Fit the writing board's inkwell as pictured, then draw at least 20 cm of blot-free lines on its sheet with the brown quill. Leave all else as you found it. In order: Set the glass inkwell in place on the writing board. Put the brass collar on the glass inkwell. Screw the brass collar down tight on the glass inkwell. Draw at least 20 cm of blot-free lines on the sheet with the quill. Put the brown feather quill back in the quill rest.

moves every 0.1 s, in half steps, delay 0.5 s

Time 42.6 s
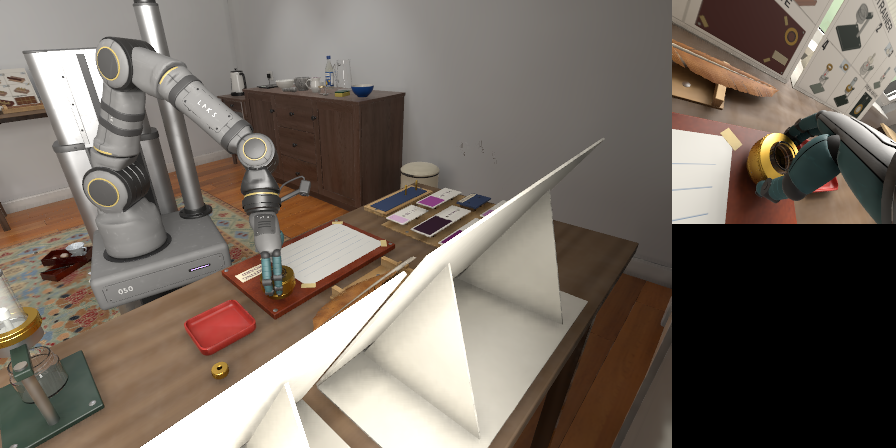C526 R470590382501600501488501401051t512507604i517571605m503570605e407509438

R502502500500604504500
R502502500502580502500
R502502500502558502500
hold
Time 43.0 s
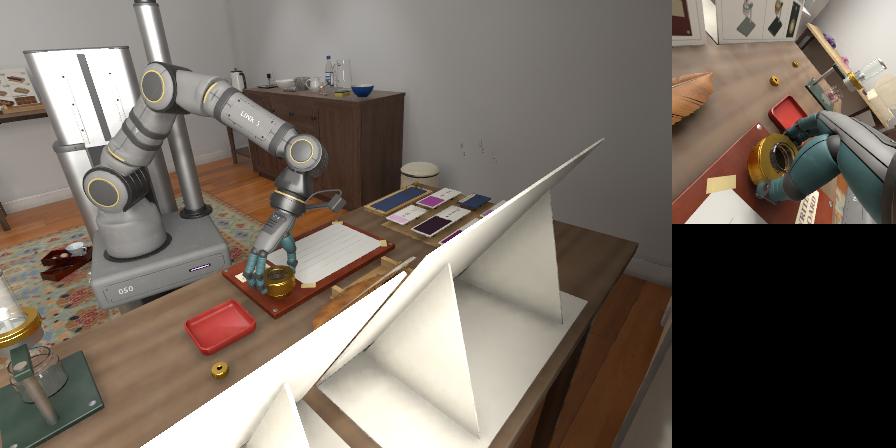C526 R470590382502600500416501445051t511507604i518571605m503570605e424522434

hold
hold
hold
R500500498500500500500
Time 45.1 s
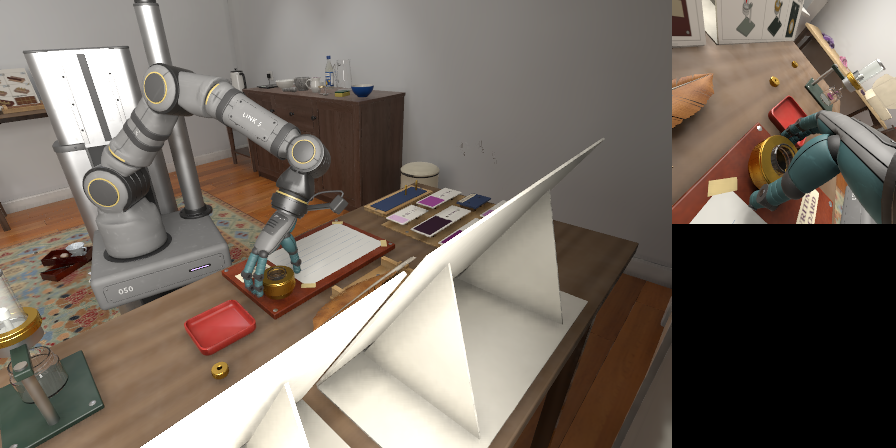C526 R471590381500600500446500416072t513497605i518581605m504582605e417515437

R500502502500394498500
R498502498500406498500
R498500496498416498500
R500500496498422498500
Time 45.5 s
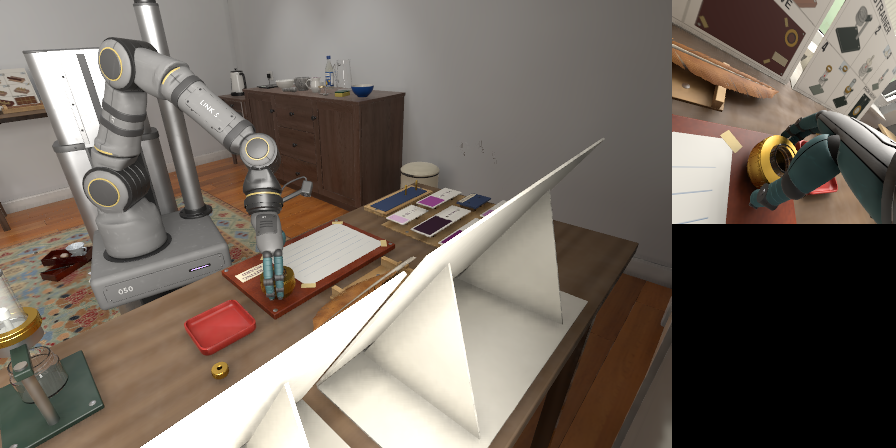C526 R471590382499600501529501404071t513498605i518581605m504582605e400506437

R500500496498424498500
R500500498500418498500e479506450
R502500498502402498500
R502498498502384498500
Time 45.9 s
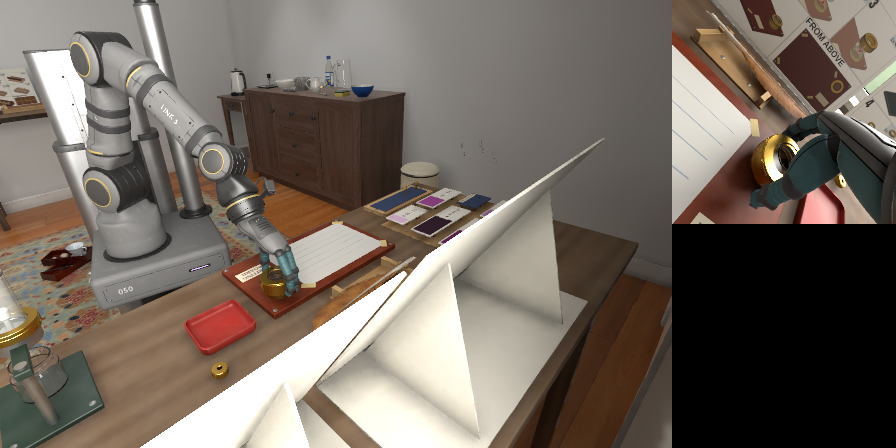C526 R471591382499600501575501434071t513498605i518581605m504582605e393504433

R502498498502368496500
R500498498502356496500
R498500496502348496500
R495502494502344498500
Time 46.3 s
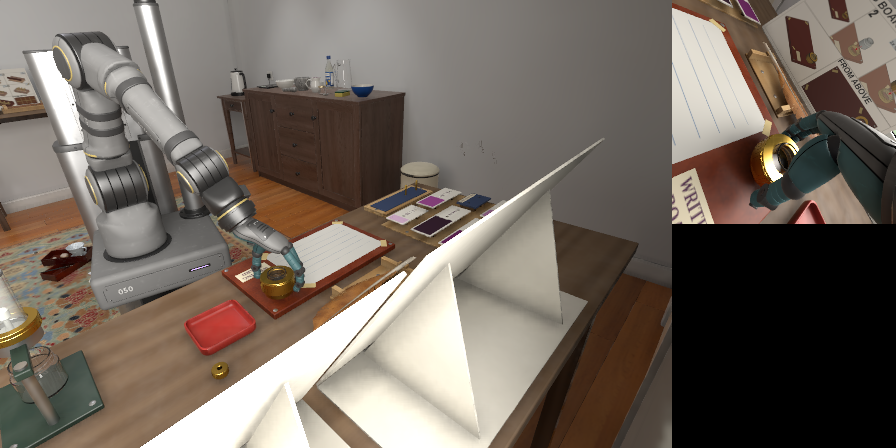C526 R470591382498600500597502474071t513498605i518581605m504582605e390505425

R495504494502344500500
R496504496502348500500
R496504496500360502500
R496504496500376502500
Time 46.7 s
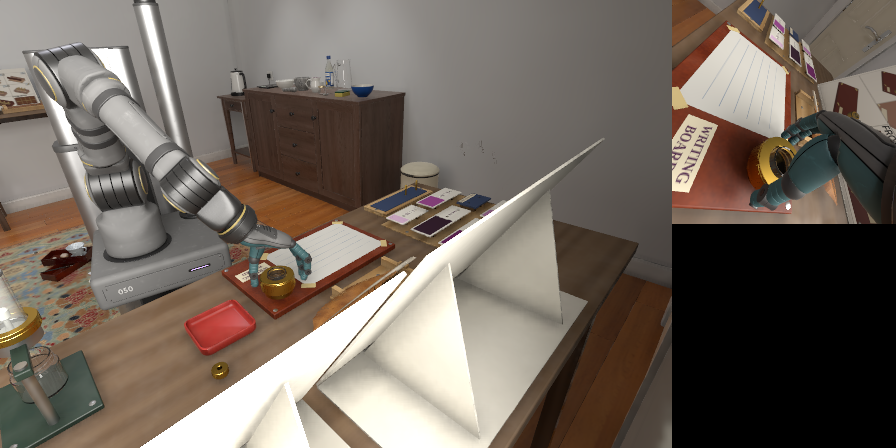C526 R471590382499600500587501549071t513498605i518581605m504582605e393512409

R496504498500402502500
R498502498500428502500
R498502500500456502500
hold
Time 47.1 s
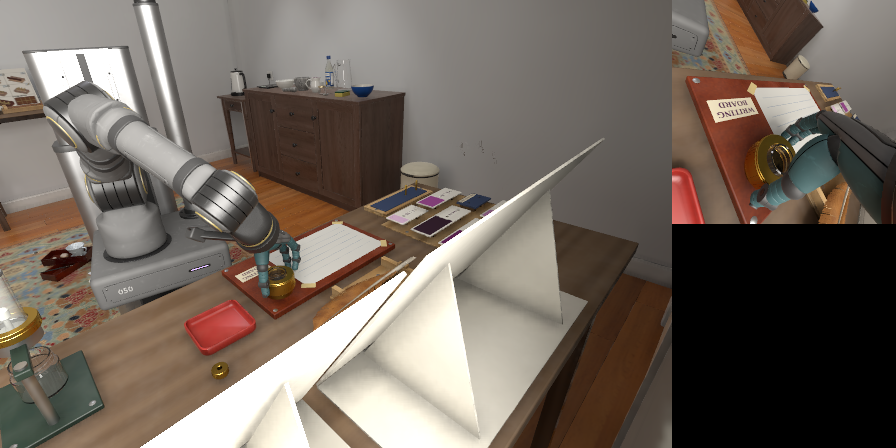C526 R471590382501600500520500598071t513498605i518581605m504582605e404528397

R498502500
hold
hold
Rt500502500i500498500m500498500
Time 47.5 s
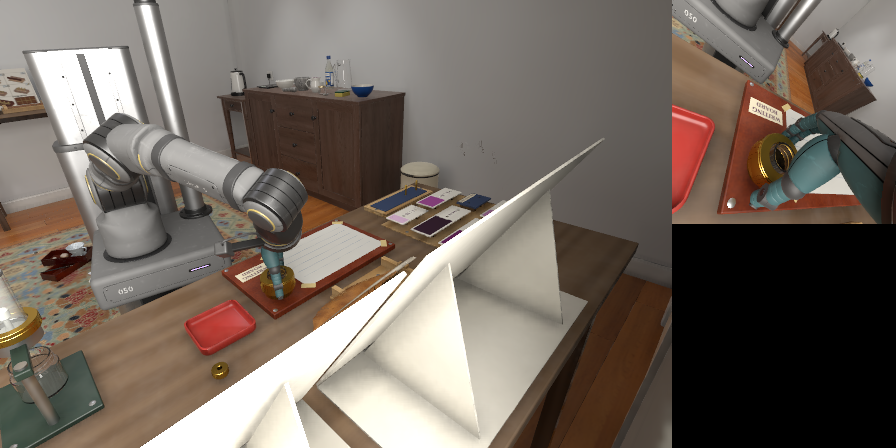C526 R471590381500600500473500596071t513498605i518581605m504582605e414537397

Rt500508500i500493500m500493500
Rt500512500i500488500m500488500
Rt500511500i500489500m500488500
Rt500504500i500498500m500499500
Rt500512499i500493500m500499499
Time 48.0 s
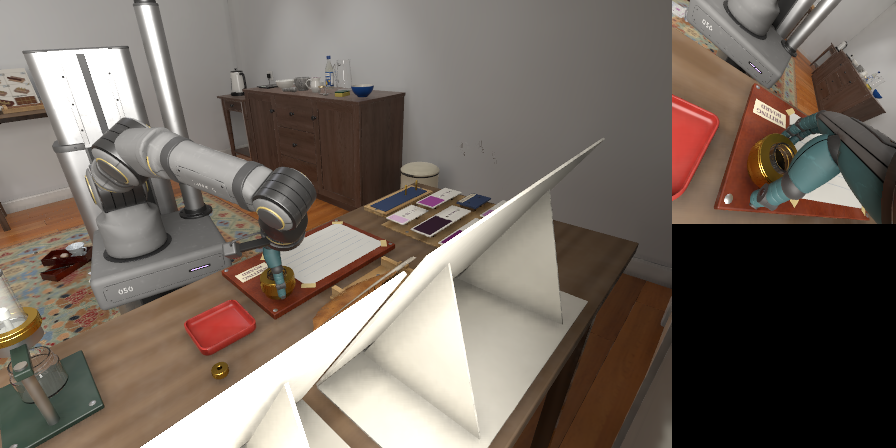C526 R471590381499600500470500595070t513498605i518580605m504581605e415538397

Rt501522498i499487499m500496499
Rt501523497i499485499m500494499
R498502500500502500500t502525496i499481498m500490499
R498502500500524498500t502525496
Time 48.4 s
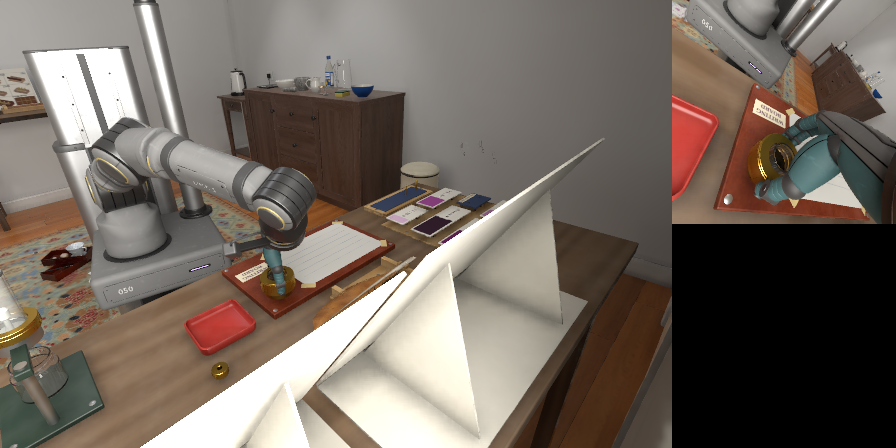C526 R471590381499600500470500595053t512508605i518573605m504573605e415538397

R498502500500556498500
R498502500500594498500
R498502502500624500500
R498502502500644500500
R498502502502652500500
R498502502502654500500
R498502502500656500500
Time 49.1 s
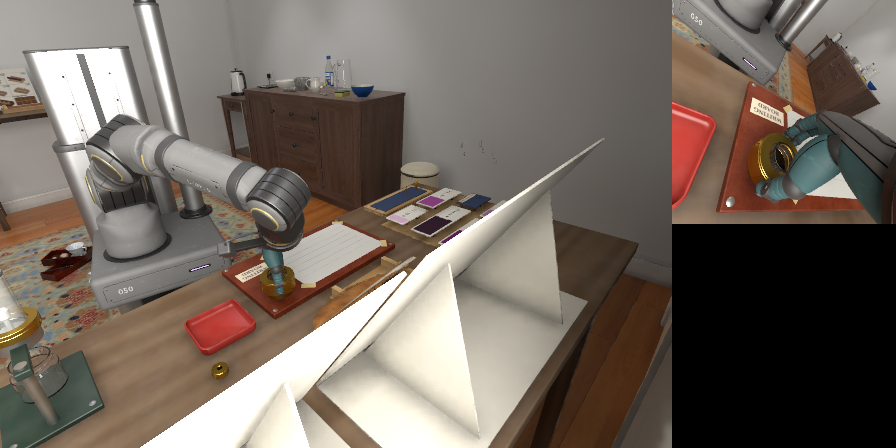C526 R471590381500600500487500599052t513507605i518572605m503572605e410533396

R498504502500656500500
R498504502500652500500
R498504500500632498500
R498504500500608498500t504528495i500484498m501493499
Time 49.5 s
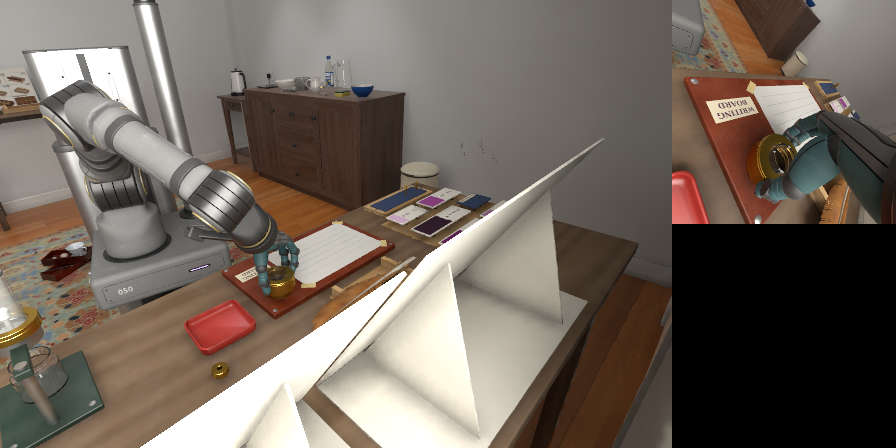C526 R471590382500600500561500579052t513506605i517571605m503570605e395517402

R498504500498588498500
R498504502500578500500
R500502504500574500500t504525496i499482498
R502502504500574500500
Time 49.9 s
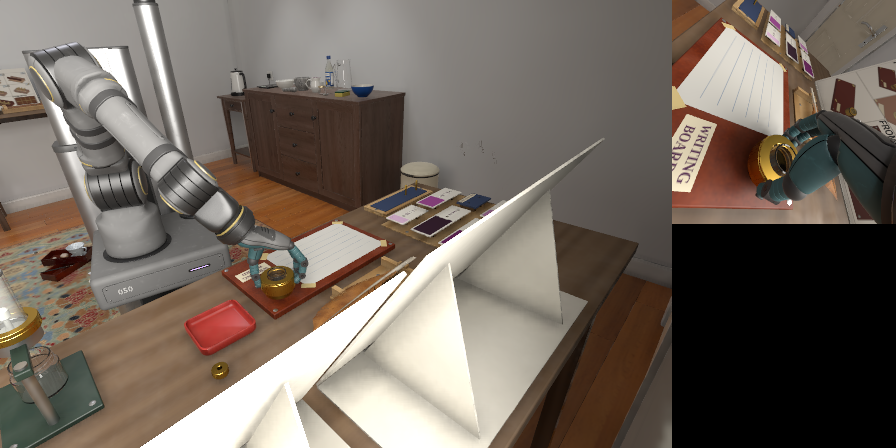C526 R471590382499600500600501505052t511506605i517571605m503571605e389506419

R502504502500574500500
R502502502498574500500e524502538
R502504502498588502500
R502502502496614502500
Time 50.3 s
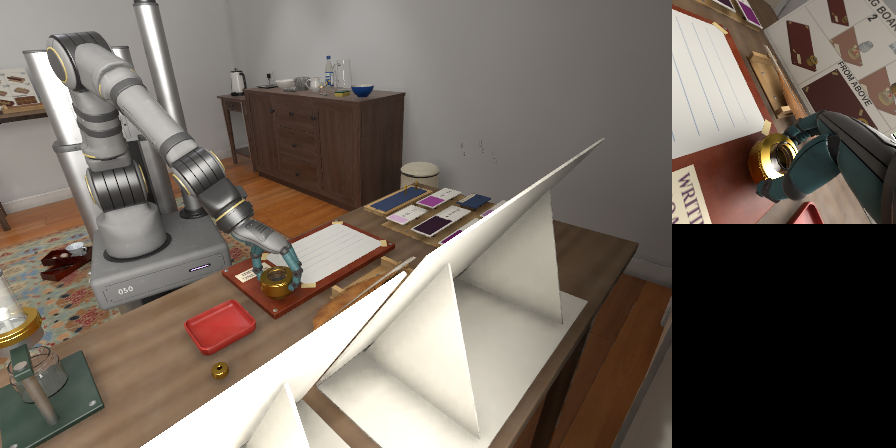C526 R470591382500600501589500454052t512508604i518573605m504572605e390504429

R504502500496636504500
R504502500496650502500
R504502500496654502500
R502502500496654502500
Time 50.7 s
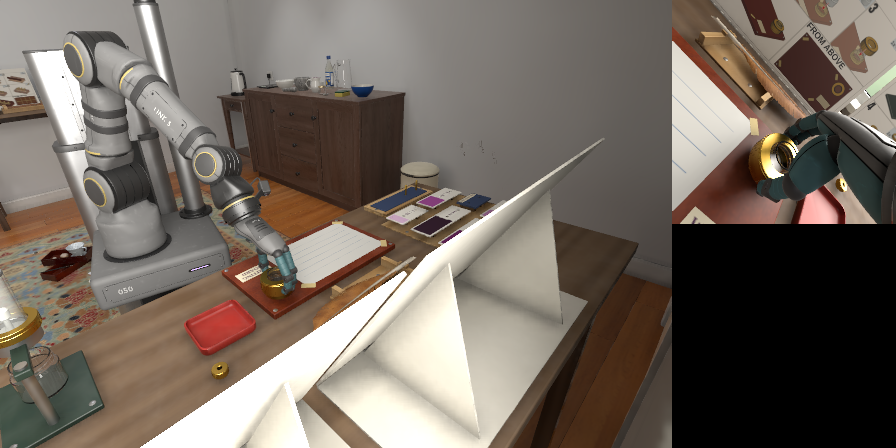C526 R470591382501600502563501422052t512508604i518573605m504572605e395504434

R502502500498654504500
R502502500500654504500
R502502500500642502500
R502502500500622502500
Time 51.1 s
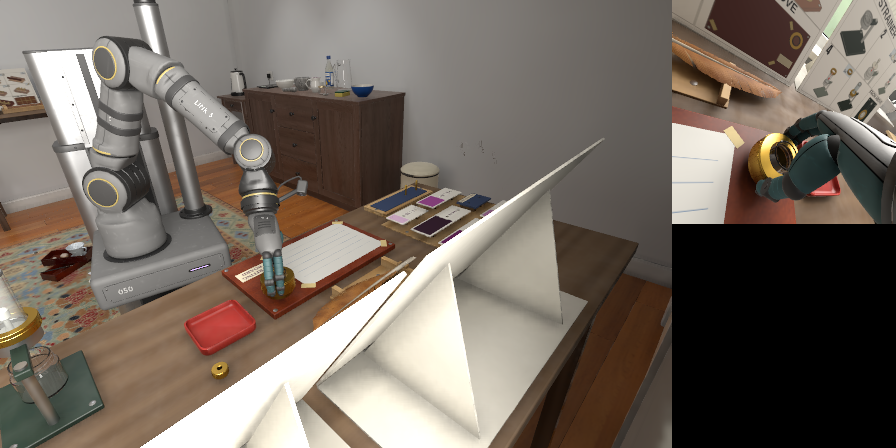C526 R470591382501600501493501400052t513508605i518572605m504572605e408510438

R502502500500598502500
R502502500502574502500
R500502500502550502500
hold
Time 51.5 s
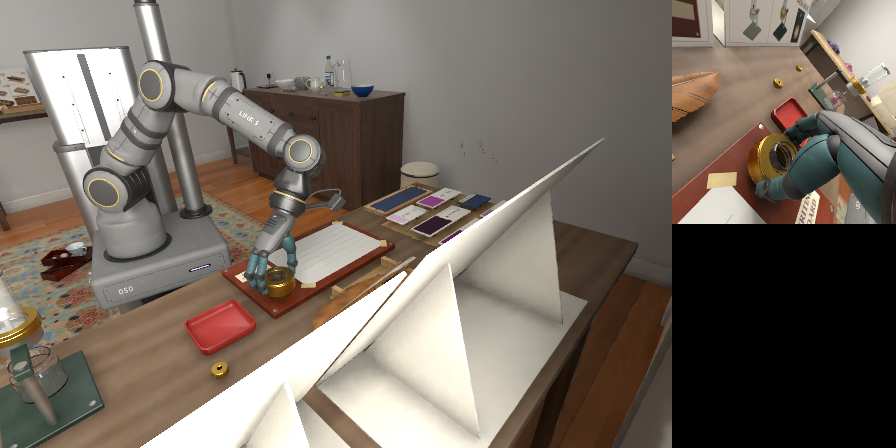C526 R471591382501600500419501441052t513507605i518572605m504572605e425524433

hold
hold
hold
R500502500500500500500t503525496i499483498m500492499
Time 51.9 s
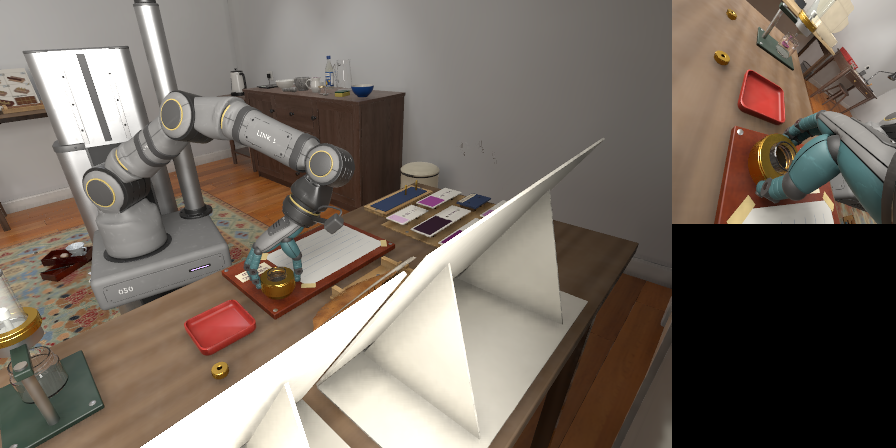C526 R471591382500600499400500492052t512508605i518572605m504572605e430533426

R500502498500504500500t502512499i500492499m500496499
R500502498500508500500t500499500i500500501m501500500
R500502498500508500500i500501500m500501500
R500502498500500500500t500498500i500501500m500501500
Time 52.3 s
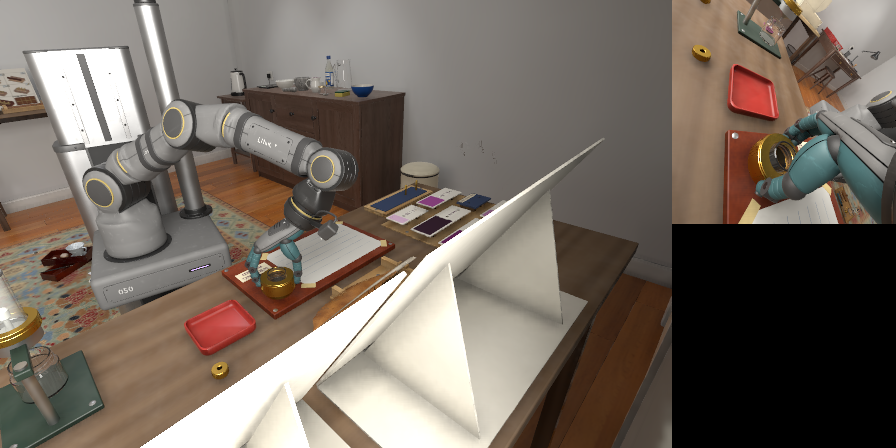C526 R471591382500600500400500500052t513507605i518572605m504572605e431534425

R500502500500474500500t500498500i500501500m500502500
R500502500500440500500t500497500i500502500m500503500
R498502500500402500500t500491500i500509500m500509500
R498502500500374500500t500492500m500507500
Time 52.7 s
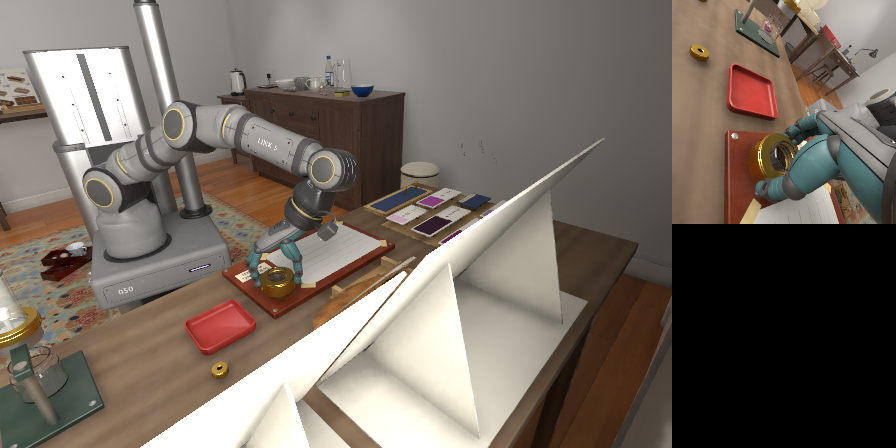C526 R471591382500600500400500503055t513506605i518574606m504573605e431535425

R498500500500356500500t500495500i500504500m500504500
R500500500500348500500t500499500i500498500
R500502502500344500500m500499500
R500502502498344500500
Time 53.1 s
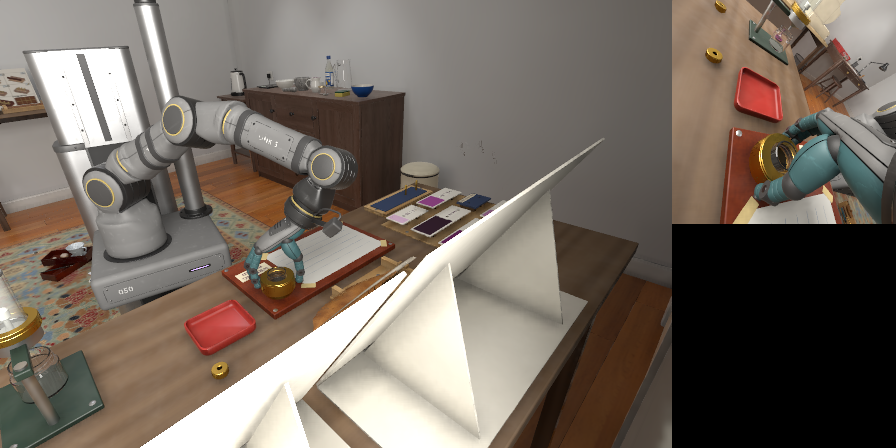C526 R471591381500600500403500477064t513502605i518578606m503578606e429530429

R500504504500344500500
R500504504500348500500t500501500
R498504504500366500500
R498502502500386498500
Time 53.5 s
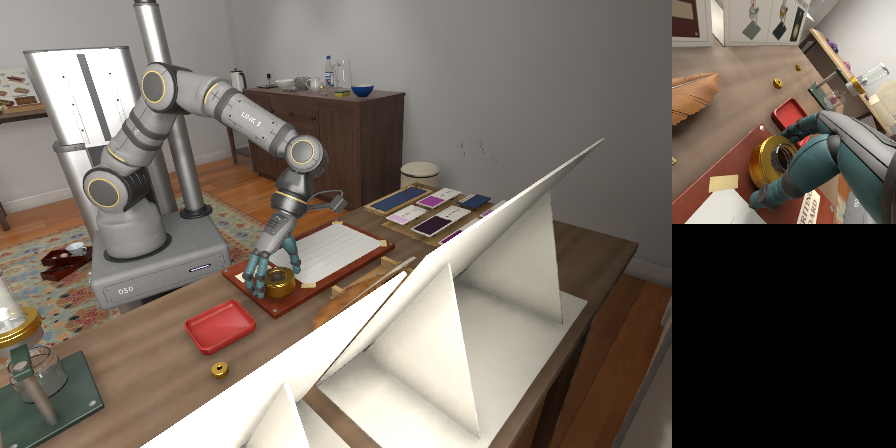C526 R471591381500600500450500413072t513497605i518581606m503582605e416515437

R498502502500402498500
R500502500500412498500
R500500498498420498500
R500500496498424498500
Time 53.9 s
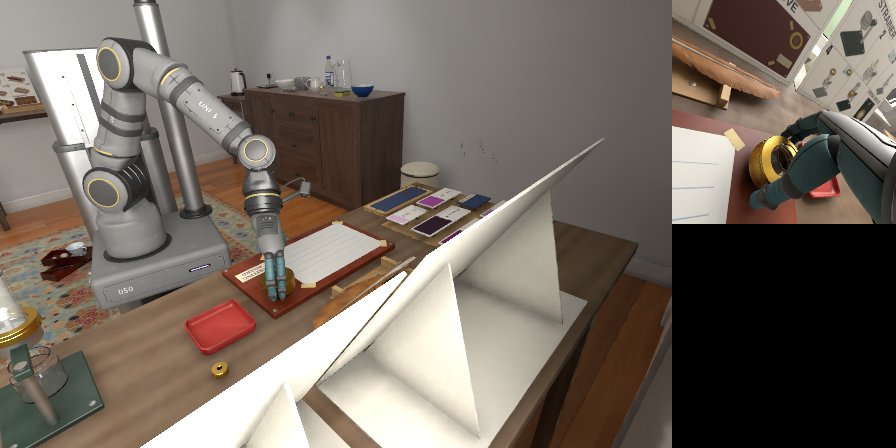C526 R471591382499600501532501405071t513498605i518581606m503581605e400506436

R500500496498424498500
R500502496500420498500
R500500498500404498500
R502498498502386498500
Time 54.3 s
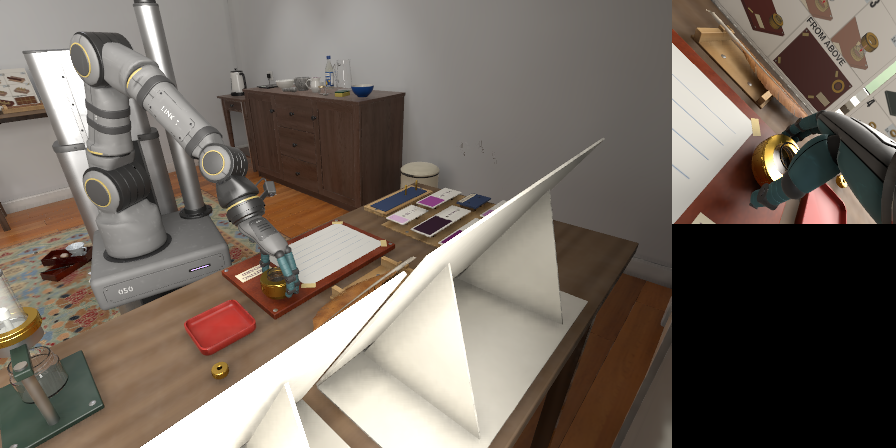C526 R471591382499600501575501434071t513498605i518581606m503581605e393504432

R502498498502368496500
R500498498502356496500
R498500496502348496500
R496502496502346498500
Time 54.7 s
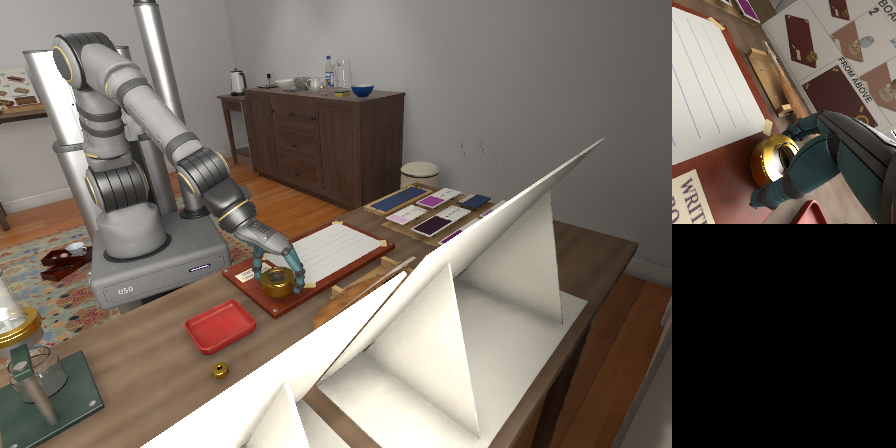C526 R470591382498600500596502473071t513498605i518581606m503581605e391505425

R495504494502346500500
R495504494500346500500
R495504494500358500500
R496504496500376502500
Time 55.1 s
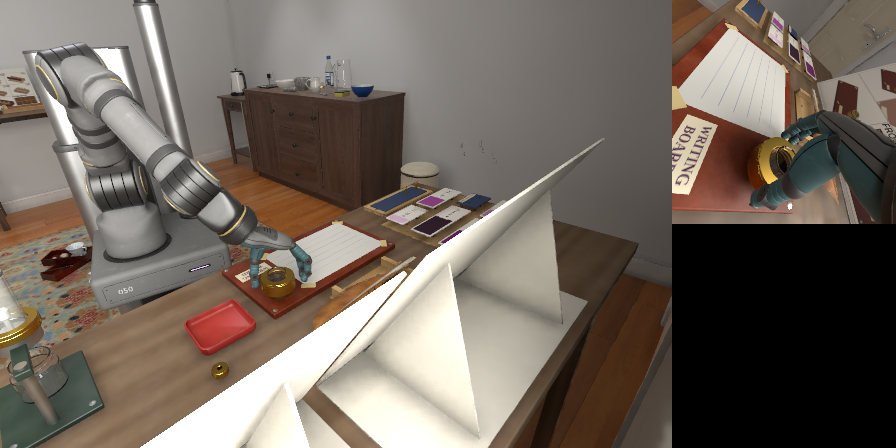C526 R471591382500600500588501547071t513498605i518581606m503581605e393512410

R496502498500402502500
R498502500500426502500
R498502500500452502500
R498502500
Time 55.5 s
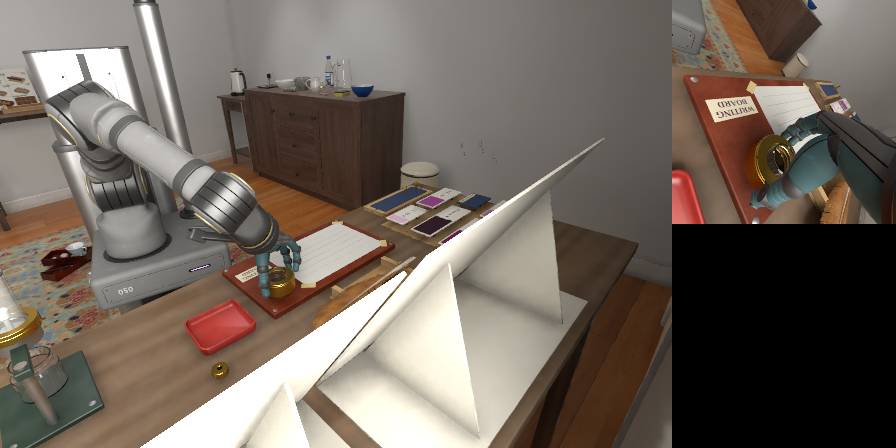C526 R471591382501600500521500598071t513498605i518581606m503581605e405527397

hold
hold
hold
Rt500501500i500499500m500499500
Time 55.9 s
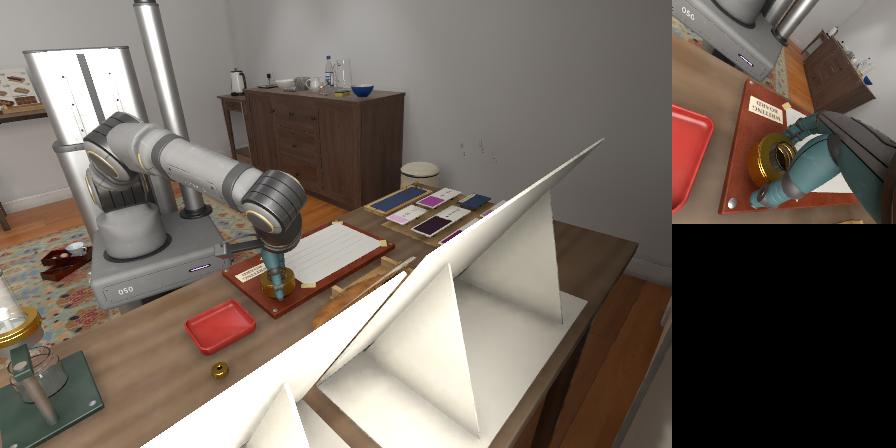C526 R471591382500600500474500597071t513498605i518581606m503581605e414537397

Rt500506500i500494500m500493500
Rt500511500i500489500m500488500
Rt500511500i500489500m500488500
Rt500501500i500499500m500499500
Rt500508500i500496500m500500499
Rt501518499i499490500m500496499
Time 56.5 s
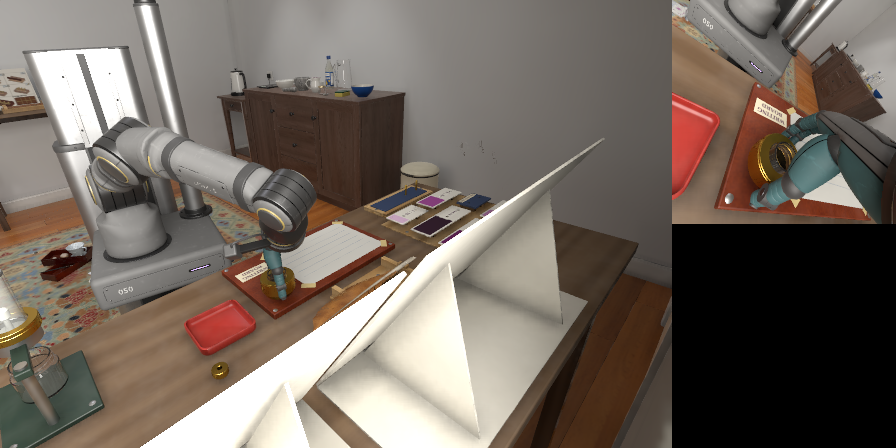C526 R471591382499600500470500595069t513498605i518580606m503580605e415538397

Rt501524497i499485499m500493499
R498502500500502500500m500493499
R498502500500524500500t501524496i499482498m500490499
R498502500500552498500
R498502502500590498500
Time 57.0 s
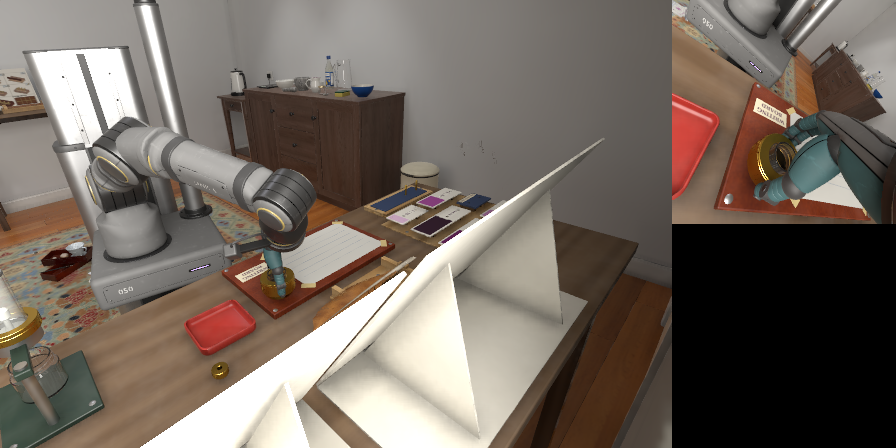C526 R471591381500600500470500595053t513507605i518573606m503573605e415538397

R498502502500622500500
R498502502500642500500
R498502500502652500500
R498502500500654500500t501526496i500485498m501493499
R498502500500656500500
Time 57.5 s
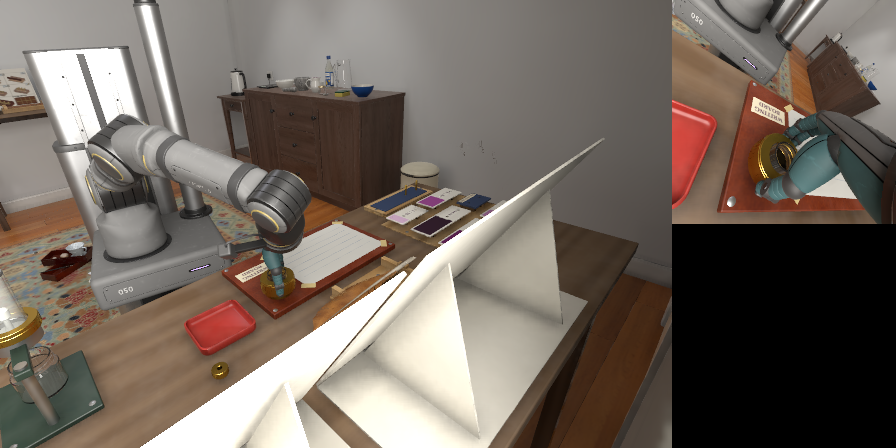C526 R471591381500600500486500599052t513507605i518572605m503572605e410533396

R498504500500656500500
R498504500500654500500
R498504500500634498500
R498502500498610498500t504526496
